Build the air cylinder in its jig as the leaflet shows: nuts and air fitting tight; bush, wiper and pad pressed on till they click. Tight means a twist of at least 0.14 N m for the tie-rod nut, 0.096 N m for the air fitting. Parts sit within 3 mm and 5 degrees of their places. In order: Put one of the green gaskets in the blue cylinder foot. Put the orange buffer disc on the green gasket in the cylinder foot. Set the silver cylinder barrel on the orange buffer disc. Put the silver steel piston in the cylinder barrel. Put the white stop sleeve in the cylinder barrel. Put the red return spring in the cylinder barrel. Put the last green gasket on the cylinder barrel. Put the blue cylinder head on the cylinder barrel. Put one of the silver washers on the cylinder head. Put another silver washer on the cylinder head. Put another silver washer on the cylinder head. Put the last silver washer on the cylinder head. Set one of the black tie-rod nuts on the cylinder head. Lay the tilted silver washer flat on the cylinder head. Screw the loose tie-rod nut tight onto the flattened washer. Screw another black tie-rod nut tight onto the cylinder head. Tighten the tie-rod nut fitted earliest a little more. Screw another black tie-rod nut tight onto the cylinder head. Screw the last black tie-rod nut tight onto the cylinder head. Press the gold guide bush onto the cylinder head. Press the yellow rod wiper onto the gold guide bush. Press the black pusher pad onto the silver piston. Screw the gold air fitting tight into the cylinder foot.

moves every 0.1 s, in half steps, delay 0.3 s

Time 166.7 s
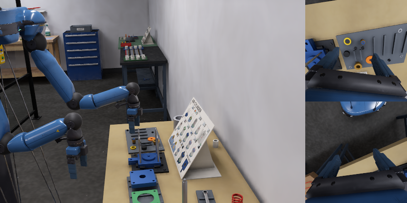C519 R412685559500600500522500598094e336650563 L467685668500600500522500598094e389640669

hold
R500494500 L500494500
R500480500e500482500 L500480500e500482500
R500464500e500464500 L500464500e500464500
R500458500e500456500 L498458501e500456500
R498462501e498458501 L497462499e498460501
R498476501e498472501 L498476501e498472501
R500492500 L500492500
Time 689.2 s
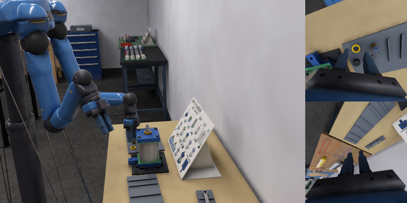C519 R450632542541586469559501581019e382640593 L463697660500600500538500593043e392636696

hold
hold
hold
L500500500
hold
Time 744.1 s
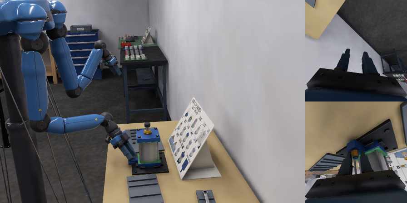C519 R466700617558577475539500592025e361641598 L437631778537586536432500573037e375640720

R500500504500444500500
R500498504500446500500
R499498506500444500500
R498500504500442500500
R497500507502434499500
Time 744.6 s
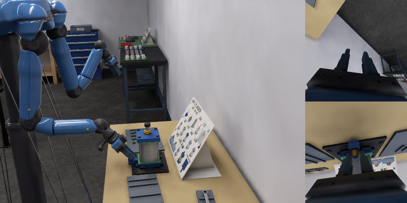C519 R466700619562577514478500598025e352639600 L437631778537586536432500573037e375640720

R497500507502426499500
R496498505499426498500
R496498505499434498500
R495500503500450500500
R497500502501476502500
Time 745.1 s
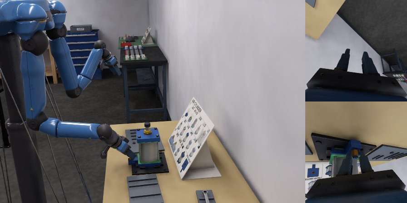C519 R466700620543577548426499567025e364641603 L437631778537586536432500573037e375640720

R498498501
hold
hold
R500500500499500498489
hold
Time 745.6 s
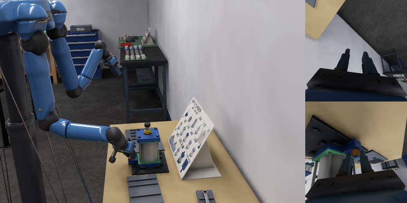C519 R465700621527576559410499543025e372641602 L437631778537586536432499573037e375640720

hold
hold
hold
hold
R500500500501508502500
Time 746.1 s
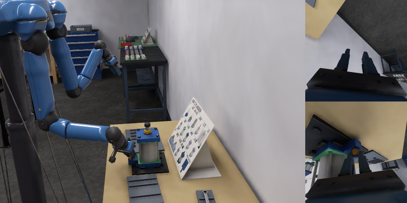C519 R465700621528576558410500543018e371641602 L437631778537586536432499573037e375640720

R502500499501530502500
R503500498500552500500
R503502498499566503500
R502502496499572503500
R502502496501570502500
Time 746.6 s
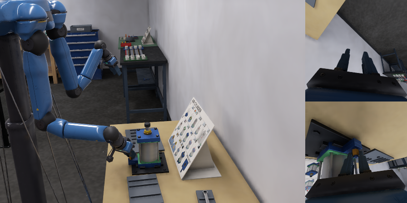C519 R465700620537576553418500557018e368641602 L437631778537586536432499573037e375640720

R501502497501562502500
R501502497501556502500
R499502498501554502500
R498502497501554502500
R498502497501556502500
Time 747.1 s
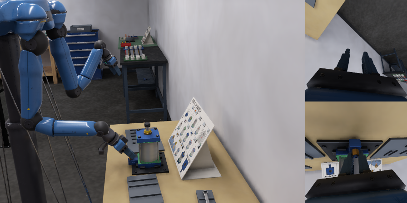C519 R467700619562577518472500596018e352639600 L437631778537586536432500573037e375640720

R498502497501558502500
R496502498503558501500
R496502498503566501500
R495502496501582502500
R493502497500586500500
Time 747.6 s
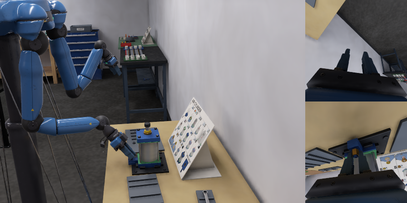C519 R467700617562577483525500597018e358640597 L437631778537586536432499573037e375640720

R494502499502574499500
R496500500502552499514
R497500502502526499507
hold
hold
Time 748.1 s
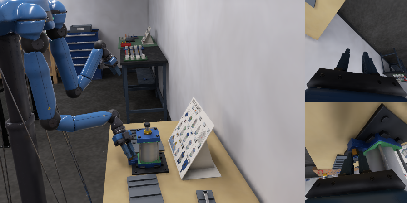C519 R466700616538576448580501559018e376641606 L437631778537586536432499573037e375640720

hold
hold
R501500502500492500500
R503502501501470502500
R504502502501446502500
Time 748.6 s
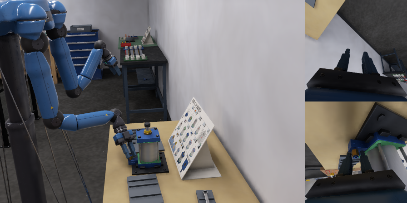C519 R465700616537577447582500557025e377641606 L437631778537586536432500573037e375640720

R502500503500426500500
R503500505502414499500
R502500506502422499500
R502498506501434497500
R502498506499440498500
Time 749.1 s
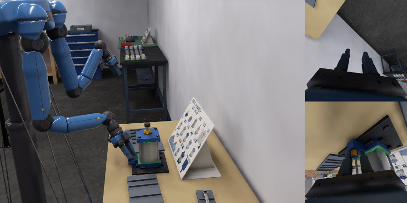C519 R466700617555577469548500587025e366641600 L437631778537586536432500573037e375640720

R500500504500442500500
R500500504500444500500
R500500504499444498500
R499500506499444498500
R496500505500442500500
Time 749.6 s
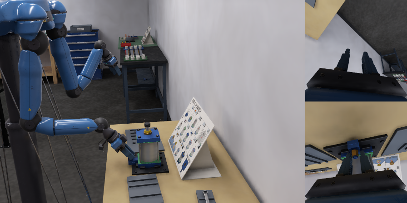C519 R466700619563577507489499599025e353639598 L437631778537586536432500573037e375640720

R497500507500436500500
R497498507502428499500
R496498505502426499500
R496498505500434500500
R495500503498448501500
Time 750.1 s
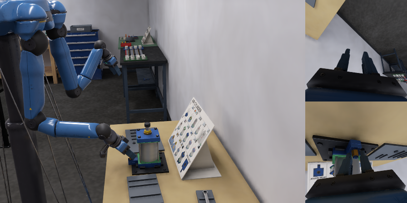C519 R466700620547577544432500573025e360641603 L437631778537586536432500573037e375640720

R496500500500472500500
R498500501500492500500
R498500501
hold
R500498500500500500489
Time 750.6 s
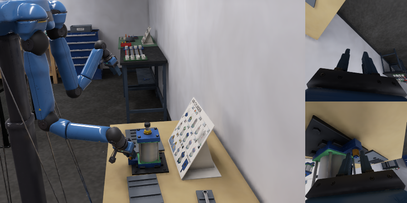C519 R465700621527576559410500543025e372641602 L437631778537586536432499573037e375640720

hold
R502500499
hold
hold
hold
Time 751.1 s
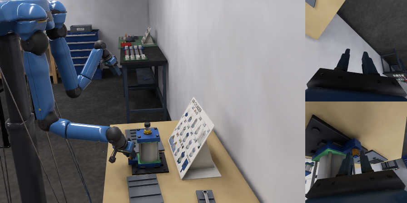C519 R465700621527576559410500543023e372641602 L437631778537586536432499573037e375640720

R500500500500508500500
R502500499500528500500
R503500498500548500500
R503502498498564501500
R502502496498572501500
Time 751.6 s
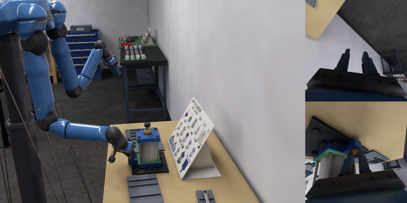C519 R465700621530576557412500547018e371641602 L437631778537586536432499573037e375640720

R501502494501572502500
R500502496501564502500
R500502496501556502500
R498502497501554502500
R498502497501554502500
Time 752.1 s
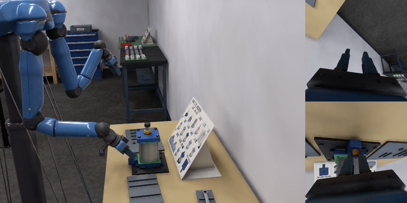C519 R467700619559577524461501592018e353640601 L437631778537586536432500573037e375640720

R498502497501556502500
R498502497501556502500
R496502498503556501500
R495502496501566502500
R495502496501582502500
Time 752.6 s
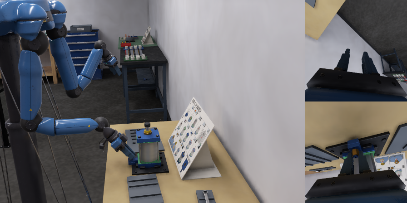C519 R467700618564577491513501599018e355640597 L437631778537586536432499573037e375640720

R492502495502588499500
R493502497502574499500
R494500502500554500515
R497500502502528499507
hold
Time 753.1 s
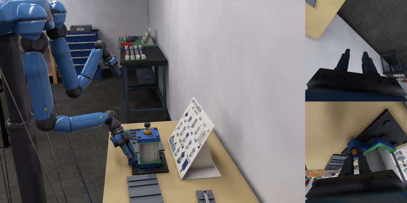C519 R466700616543577452574500567018e373641604 L437631778537586536432499573037e375640720

hold
R499500503500494500500
R501500502501472502500
R504500502501448502500
R504502502500428500500
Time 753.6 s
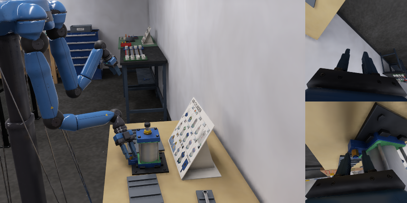C519 R465700616538577448581500559025e376641606 L437631778537586536432500573037e375640720

R502502503500416500500
R500500504502420499500
R502498506501432497500
R502498506499440498500
R502500506500442500500
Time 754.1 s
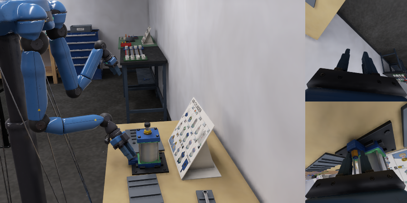C519 R466701617561577482529500596025e359640597 L437631778537586536432500573037e375640720

R502500506500444500500
R499500506500446500500
R498500504500446500500
R498500504500442500500
R497500507500434500500
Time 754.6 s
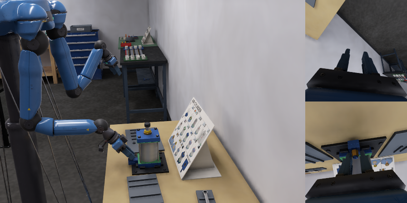C519 R466700619561577516475500597025e352639600 L437631778537586536432500573037e375640720

R497498507502428499500
R497498507502426499500
R496498505499434498500
R495498503499446498500
R496500500500470500500
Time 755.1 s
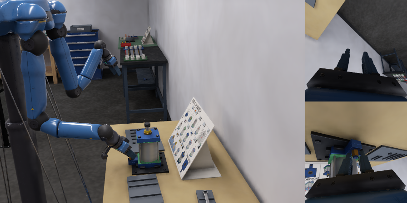C519 R466700620541576550423499564025e364641603 L437631778537586536432500573037e375640720

R497500499501490502500
R498500501
hold
R500500500500500500489
hold
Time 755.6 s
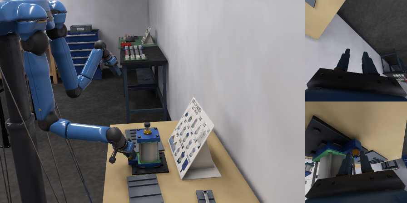C519 R465700621527576559409499542025e372641602 L437631778537586536432500573037e375640720

hold
hold
hold
hold
R500498500498506501500
R503500501498526501500
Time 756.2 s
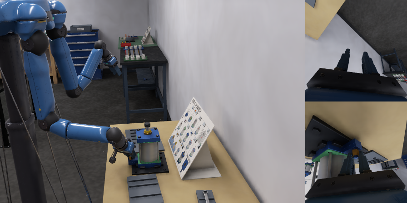C519 R465700621527576559409499542018e372641601 L437631778537586536432499573037e375640720

R504500500500548500500
R503500498500562500500
R505500497500570500500
R502500496501570502500
R502500496501564502500
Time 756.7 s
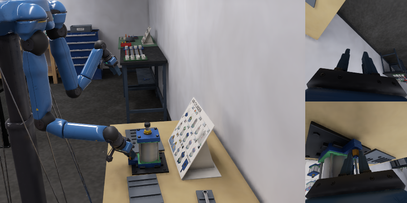C519 R466700620541577549423500564018e362641603 L437631778537586536432499573037e375640720

R501500497501558502500
R501500497501554502500
R499500498500554500500
R499500498500554500500
R499500498503556501500
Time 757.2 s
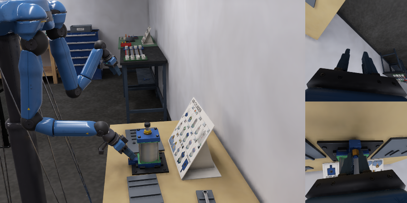C519 R467700619561577519470500595018e353640600 L437631778537586536432500573037e375640720

R498500497503558501500
R498502497500564500500
R495500496500578500500
R495500496502586499500
R494500499502576499500
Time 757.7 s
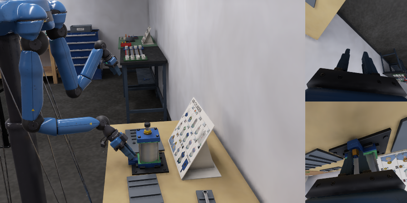C519 R467700617561577482528500596018e360640597 L437631778537586536432499573037e375640720

R496500500500560500515
R497500502500534500507
hold
hold
hold
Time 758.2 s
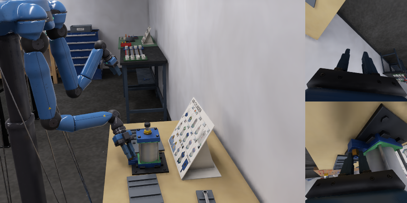C519 R466700616539576448580501561018e375641605 L437631778537586536432499573037e375640720

hold
hold
hold
hold
hold
R500498500503496501500
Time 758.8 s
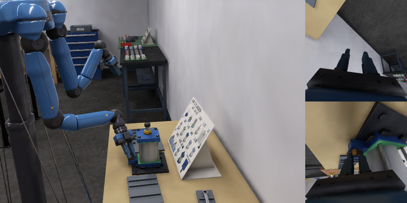C519 R465700616537576447582500557022e377641606 L437631778537586536432499573037e375640720

R502500499503478501500
R503502501500454500500
R502502503500432500500
R503500505500416500500
R502498506500418500500
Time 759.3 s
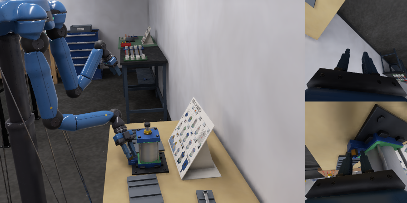C519 R466700617542577452575500567025e372641603 L437631778537586536432499573037e375640720

R502498506502430499500
R502500506502440499500
R502500506499442498500
R502500506499442498500
R498500504500444500500
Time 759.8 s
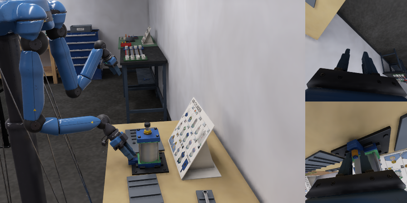C519 R466700618562577488520500598025e357640597 L437631778537586536432500573037e375640720

R498500504500446500500
R499500506500444500500
R497500507500438500500
R497500507500430500500
R497498507501428497500
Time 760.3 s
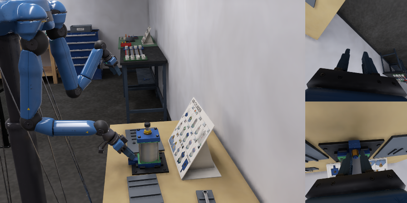C519 R466700619559577524462500593025e354640602 L437631778537586536432500573037e375640720

R496498505501432497500
R495498503500440500500
R497498502500462500500
hold
hold
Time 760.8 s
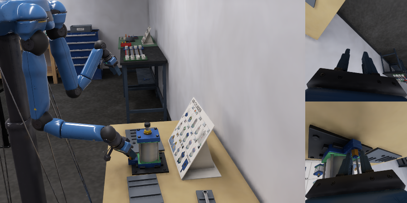C519 R465700621534576555415500552025e370641602 L437631778537586536432500573037e375640720

R498500501498500501489
R500500500
hold
hold
hold
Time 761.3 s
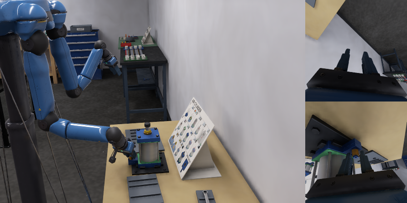C519 R465700621527577558409500542025e372641602 L437631778537586536432500573037e375640720

hold
R500500500501502502500
R500500500501520502500
R501500497500542500500
R502500496500558500500
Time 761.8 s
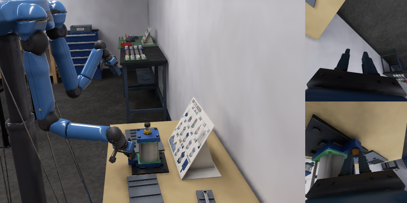C519 R465700621527577558410500543018e372641602 L437631778537586536432500573037e375640720

R502502496500568500500
R501502494501572502500
R501502494501566502500
R500502496501558502500
R498502497501554502500
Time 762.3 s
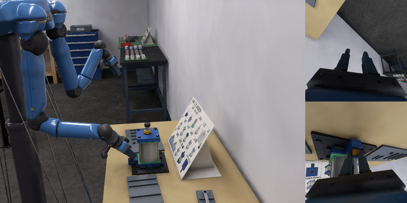C519 R466700620554577535446500584018e356640603 L437631778537586536432500573037e375640720

R498502497501554502500
R496502498501556502500
R496502498501556502500
R496502498501556502500
R495502496501560502500
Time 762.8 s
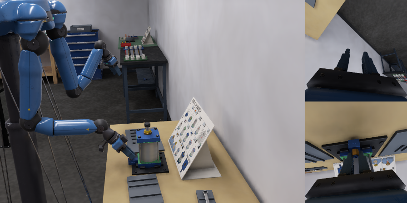C519 R467700618564576501497500600018e353639598 L437631778537586536432499573037e375640720

R495502496501574502500
R492502495501588502500
R492502498502582499500
R493502500502566499514
R495500503503540501507
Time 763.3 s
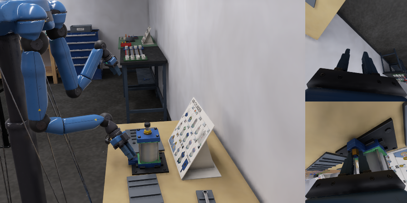C519 R466700616551577461560501580018e367641601 L437631778537586536432499573037e375640720

hold
hold
R497500507502500499500
hold
R500500500
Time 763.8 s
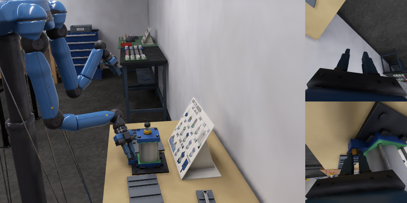C519 R466700616537577447582500557025e377641606 L437631778537586536432499573037e375640720

R502500499501484502500
R504502500501460502500
R504502502500438500500
R503500505500420500500
R502498506500416500500
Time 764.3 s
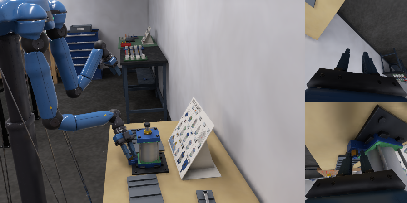C519 R466700617543577453573500568025e373641604 L437631778537586536432499573037e375640720

R502498506502426499500
R502500506502438499500
R502500506501444497500
R500500504499444498500
R498500504500444500500
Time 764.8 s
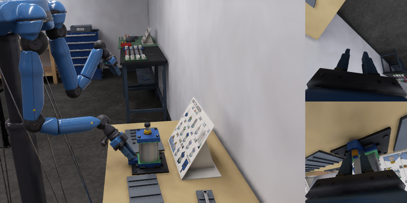C519 R466700618562577489518500598025e358640597 L437631778537586536432500573037e375640720

R499500506500444500500
R499498506499444498500
R499500506500442500500
R497500507500434500500
R497498507500428500500
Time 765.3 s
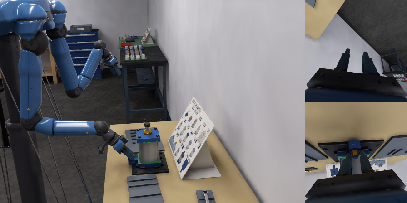C519 R466700619559577525461500592025e353640601 L437631778537586536432500573037e375640720

R496498505500430500500
R495500503502436499500
R495500503500452500500
R497498502500478500500
R497498499500494500500
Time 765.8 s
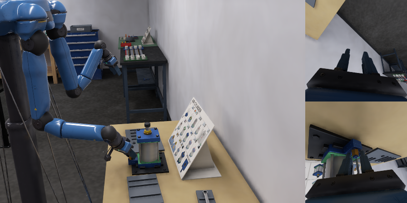C519 R465700621533576556414500552025e369641602 L437631778537586536432500573037e375640720

hold
R500500500
R501500502500500500489
hold
hold
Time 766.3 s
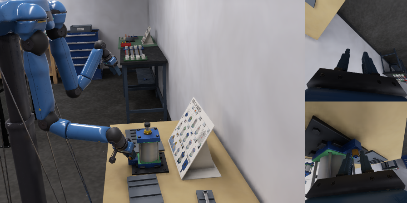C519 R465700621527576559409500542025e372641602 L437631778537586536432500573037e375640720

hold
hold
hold
R499500498500512500500
R502500499498534501500
R503500498498552501500
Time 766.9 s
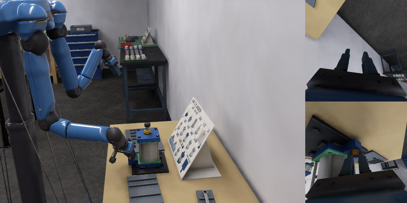C519 R465700621527576559409500542018e372641602 L437631778537586536432499573037e375640720

R502502496500564500500
R501502494501572502500
R501502494501570502500
R500502496501562502500
R498502497501556502500
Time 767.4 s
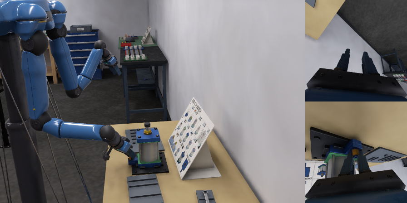C519 R466700620546577545430500572018e361641603 L437631778537586536432500573037e375640720

R498502497501554502500
R498502497501554502500
R496502498501554502500
R496502498501554502500
R496502498501556502500
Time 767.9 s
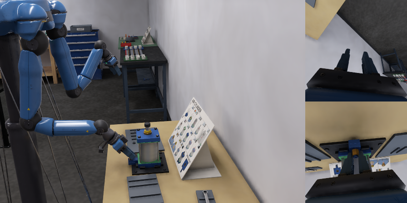C519 R467700618564577508488500599018e353639598 L437631778537586536432499573037e375640720

R495502496501566502500
R494502494501580502500
R492502495500586500500
R492500498500576500500
R494500502500554500515
